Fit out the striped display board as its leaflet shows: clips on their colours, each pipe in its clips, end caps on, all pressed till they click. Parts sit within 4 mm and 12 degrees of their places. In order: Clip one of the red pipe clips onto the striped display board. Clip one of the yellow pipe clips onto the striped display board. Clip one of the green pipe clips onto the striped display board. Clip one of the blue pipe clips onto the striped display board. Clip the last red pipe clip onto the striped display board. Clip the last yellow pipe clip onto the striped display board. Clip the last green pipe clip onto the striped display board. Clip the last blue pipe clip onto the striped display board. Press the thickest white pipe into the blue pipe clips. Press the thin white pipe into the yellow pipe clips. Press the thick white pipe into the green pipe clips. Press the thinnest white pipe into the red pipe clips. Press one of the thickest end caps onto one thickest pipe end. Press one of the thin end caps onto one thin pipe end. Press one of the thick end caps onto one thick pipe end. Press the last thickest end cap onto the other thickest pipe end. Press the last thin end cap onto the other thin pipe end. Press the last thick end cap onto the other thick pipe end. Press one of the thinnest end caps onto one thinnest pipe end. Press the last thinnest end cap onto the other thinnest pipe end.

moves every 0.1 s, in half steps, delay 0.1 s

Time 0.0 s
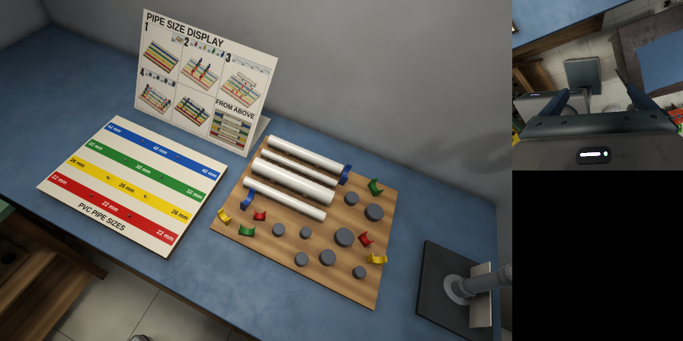C557 R501597208500600500578500437110e422508187

hold
B504500503
B516500511
B531501523
B544501534
B553502540
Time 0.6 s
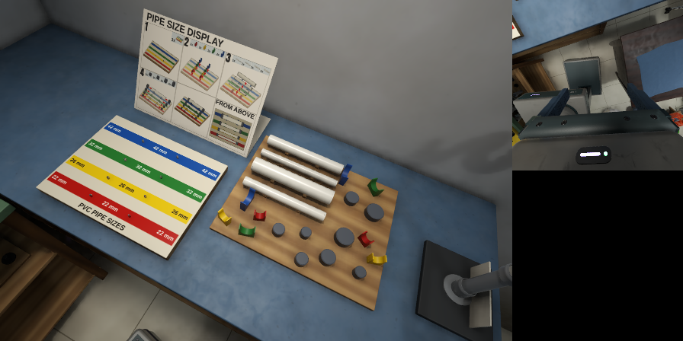C557 R507597222500600500581500442110e428508196

B558502542
B558502543
R499500503 B553502538
B544502533
B532501523
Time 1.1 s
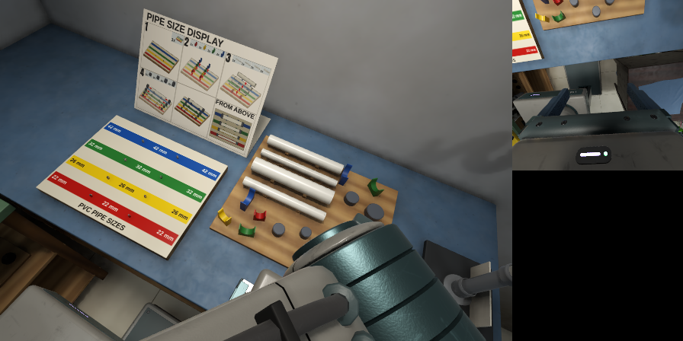C557 R516597259500600500589500455110e443508221

B517500510
R500498496
R500498494
hold
hold
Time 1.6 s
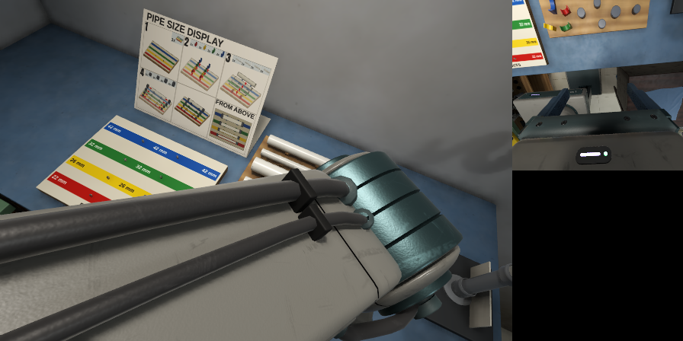C557 R518596264500600500590500456110e444508225

hold
hold
R499514513500508500460
R500528530500516500460
R500546548500526500460
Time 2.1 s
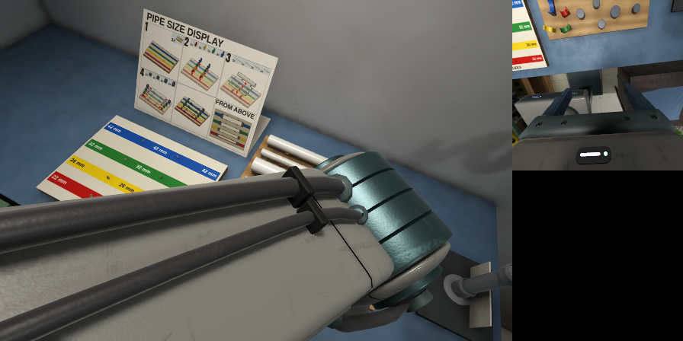C557 R517599267500600500587500451070e446508227

R500556558500532500460
R500562563500536500500
R501564565500536500500
R498564564502536499500
R498564564502538499500
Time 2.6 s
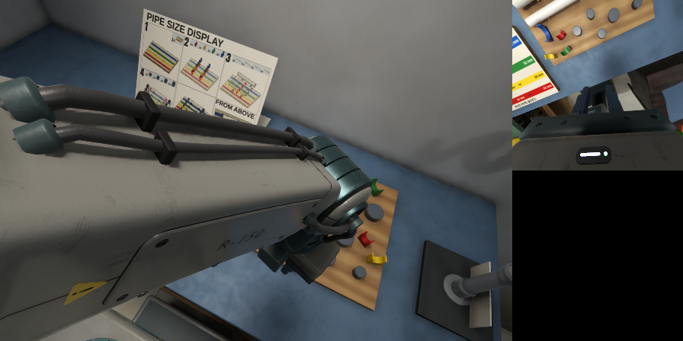C557 R517614282500600499570500428030e455508238

R500562563502536499500
R501562565500536500500
R499562565500536500500
R499564565502536499500
R498564564502536499500
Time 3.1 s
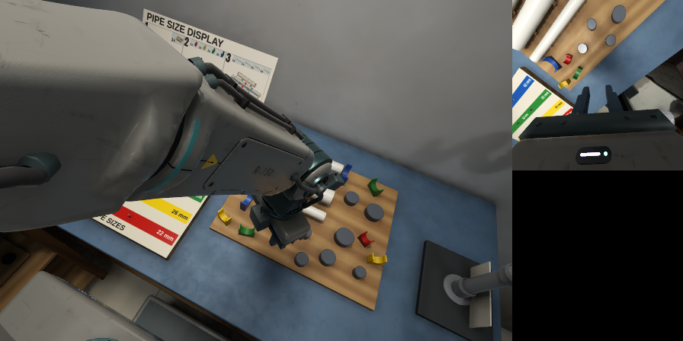C557 R517631299499600500541500409030e466512256

R498562564502536499500
R499562565501536497500
R500562563500536500500
R498560559500534500500
R500554552502530499500
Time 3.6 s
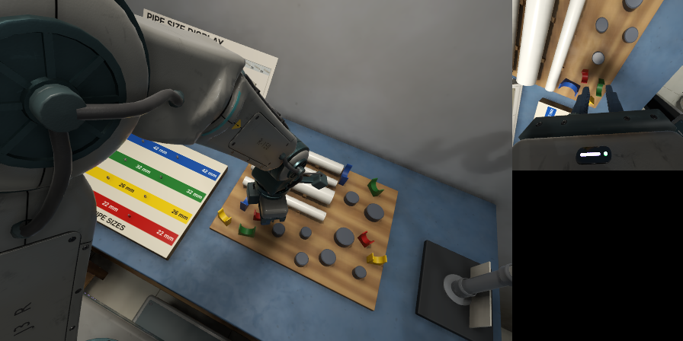C557 R517650317500600499505499400030e474524280

R500540541502524499500
R501524528502516499500
R499512513
R499504503500502500500
hold
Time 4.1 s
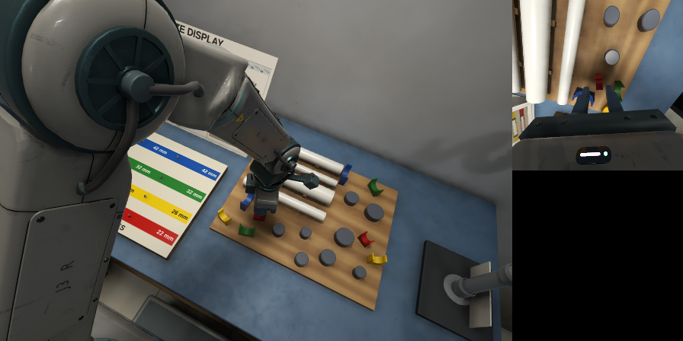C557 R516657324500600500492500400030e475529287

hold
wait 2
R501520497
R500540496
R501556497
R499558498
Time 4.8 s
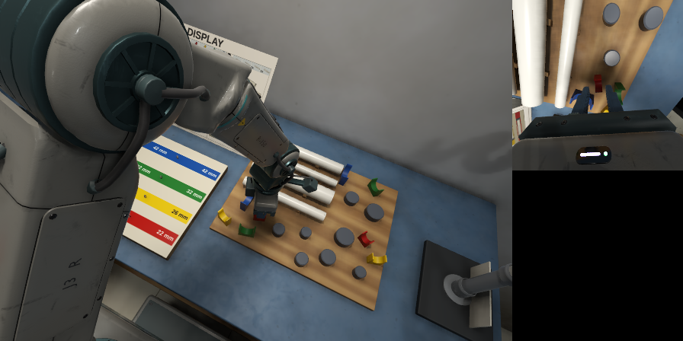C557 R516661323500600500492500400030e477531289

R500548500
R500534500
R500516500
hold
hold
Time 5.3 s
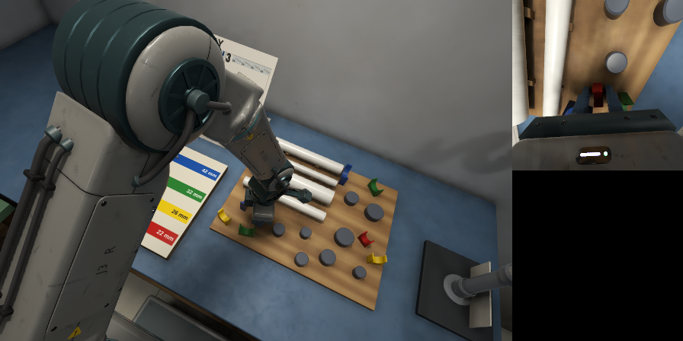C557 R516672323500600500492500400030e482538293

R500500500500500500470
hold
hold
hold
R500496500
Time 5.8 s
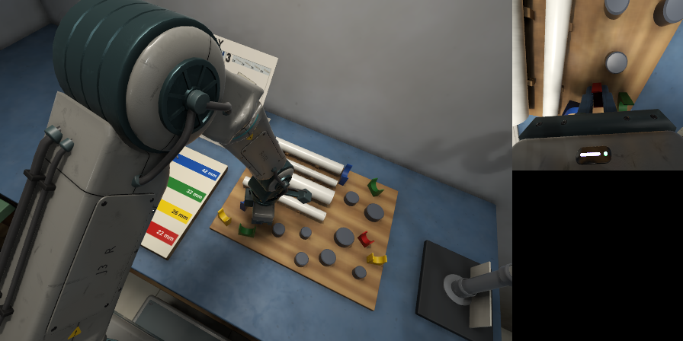C557 R516672323500600500492500400016e482538293

R500478500
R496454500
R483434501500494500500
R464428502500488500500
R435450505500480500500
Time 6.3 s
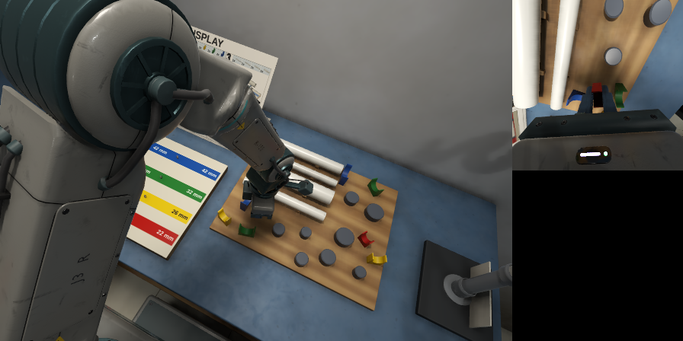C557 R513659323500600500496500400016e475529287

R411476509500472500500
R399496512500468500500
R396504511498468501500
R395508509498468501500
R394508509500466500500
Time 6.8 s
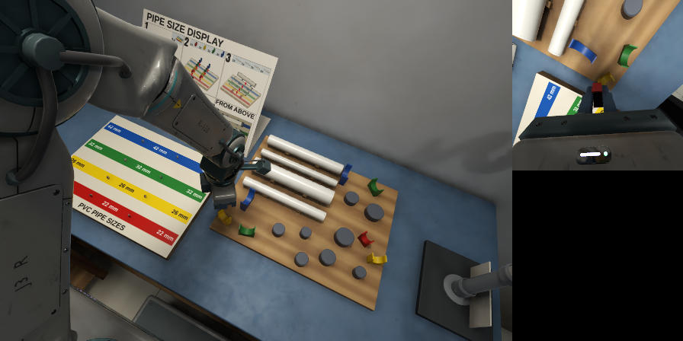C557 R486657326500600500525500403016e462524285

R394508509500466500500
R394508509501466502500
R394508511501466502500
R394508511500466500500
R394508509500468500500
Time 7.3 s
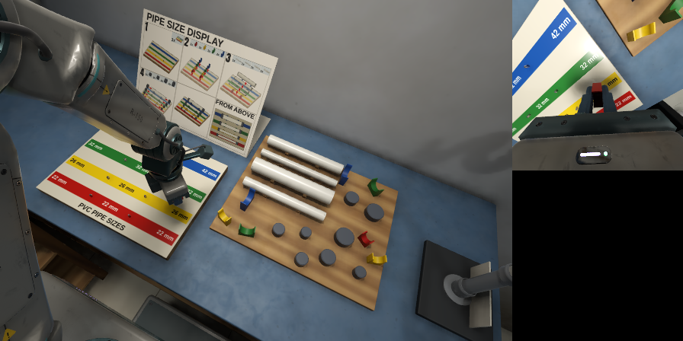C557 R458659328500600500554500416016e449523286

R394508509500468500500
R394506509500466500500
R394506511500466500500
R394508511501466502500
R396508511501468502500
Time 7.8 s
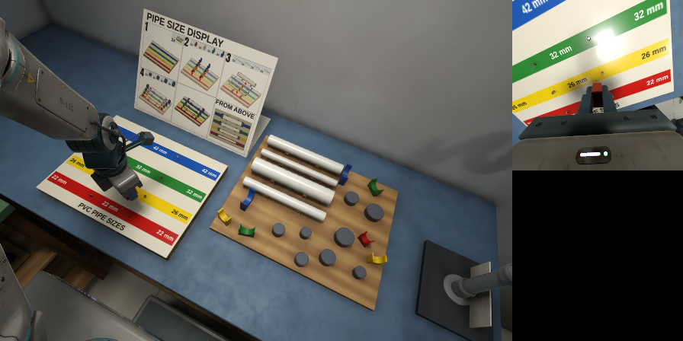C557 R429661331500600500577500437016e435526288

R400506509500470500500
R408506508500472500500
R431506507500478500500
R457502505500486500500
R478500500501492502500
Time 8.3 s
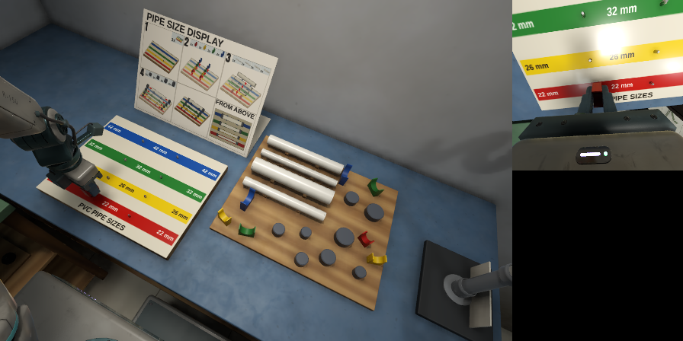C557 R409662333501600500589500455016e426529289

hold
hold
hold
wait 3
R503500501
hold
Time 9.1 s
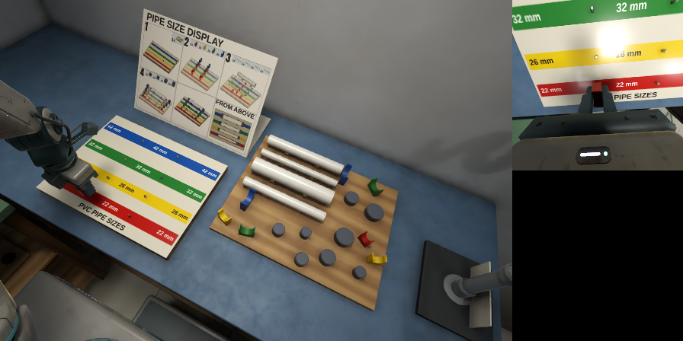C557 R408662333500600501590500457016e425529289

hold
hold
R500506496
R501512493
R500510494
R501506497
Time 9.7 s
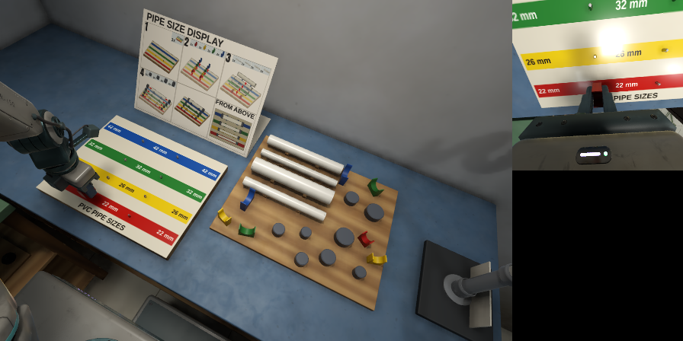C557 R408664332500600501590500457016e425529290

R502508499
R500512500
R500514500
R500516500
R500518500
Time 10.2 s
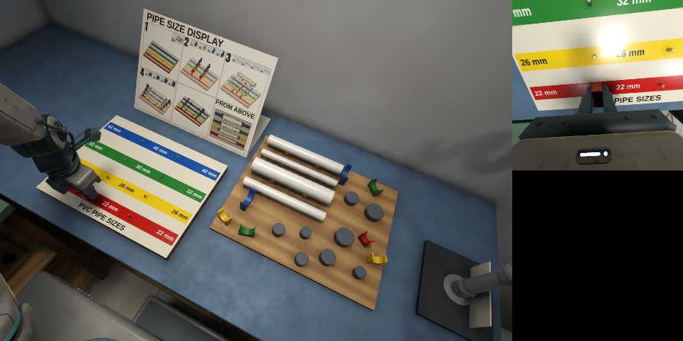C557 R408667332500600501590500457016e424531292

R500516500
R500516500500500500500
hold
R500506500
R500498500
R500496500
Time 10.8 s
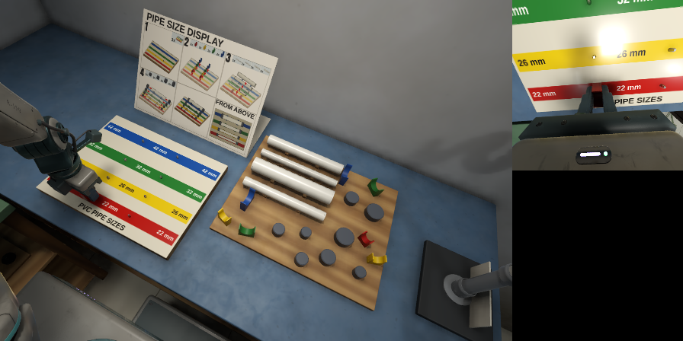C557 R408668332500600500590500457016e424532292

hold
hold
R500500500
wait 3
R500500500500500500510
hold
hold
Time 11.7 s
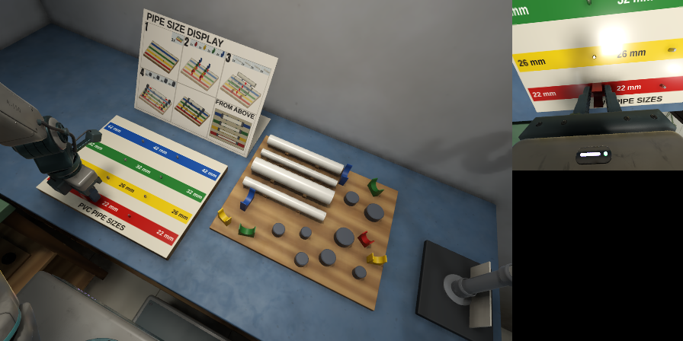C557 R408668332500600500590500457026e424532292

hold
R502490499
R502466499
R504440498
R514420496500502500500
R534422494500504500500
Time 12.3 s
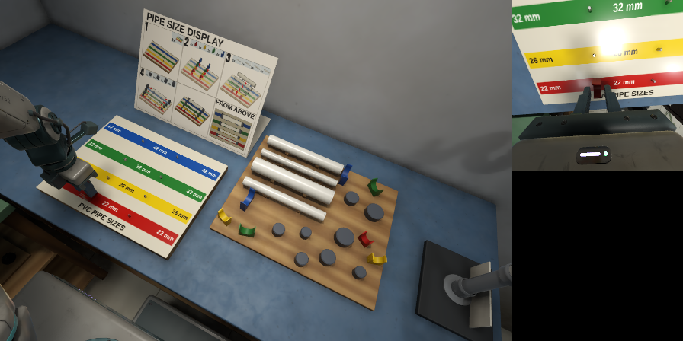C557 R409656332500600500590500456026e427525285

R566448492498508501500
R589478489498510501519
R601500488500512500500
R607510486500512500500
R609516485499514498500
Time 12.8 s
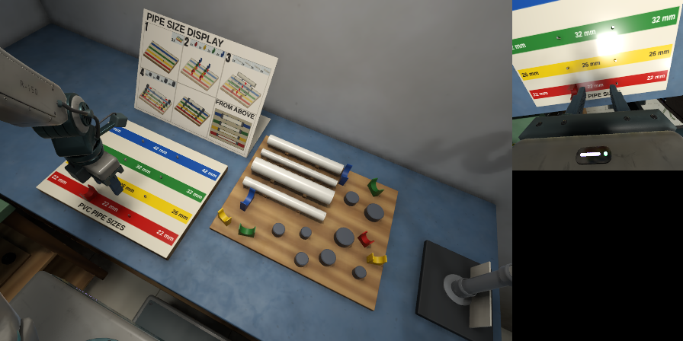C557 R429650329499600500586501449045e437520279

R609516487499514498500
R609516485500512500500
R609514485500512500500
R610514483500514500500
R609516485499514498500
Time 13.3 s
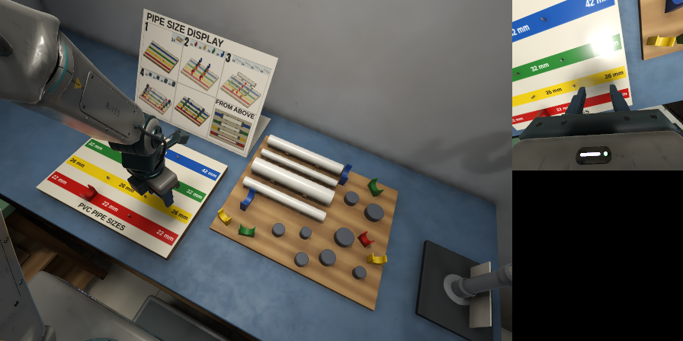C557 R458654325499600500579500439045e450520280

R609516485499512498500
R607514486500512500500
R602512486500512500500
R590512489500510500500
R563510491499508498500
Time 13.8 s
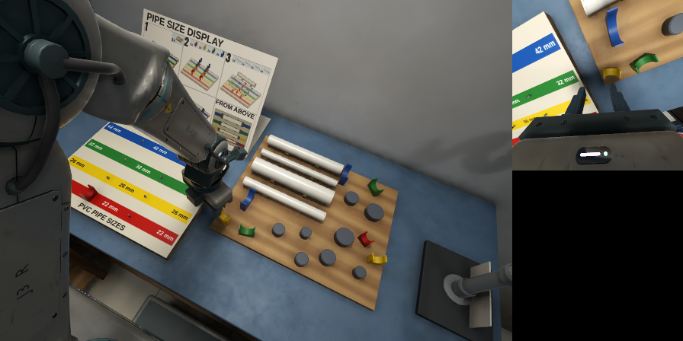C557 R489658322499600500571500430045e468524282

R539506495501506497500
R516500498
R504500498500500500500
R500500500
hold
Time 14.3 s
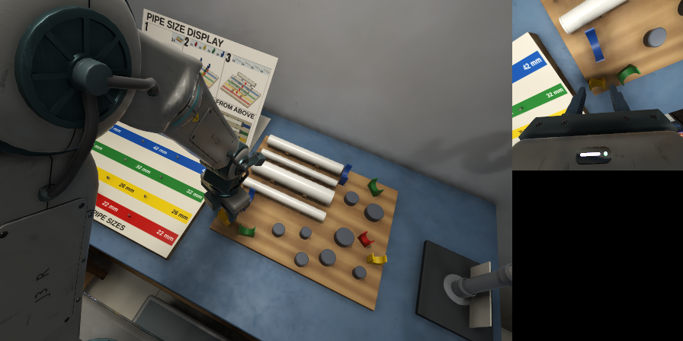C557 R494659321500600500569500428045e470525283

R500506500
R497522499
R497538499
R498546501
R500546500
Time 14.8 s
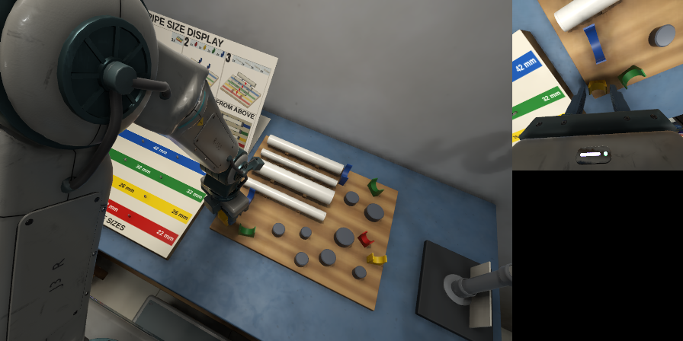C557 R494665321500600500569500428045e472527285

R500536500
R500522500
hold
R502502499
R502500499500500500460
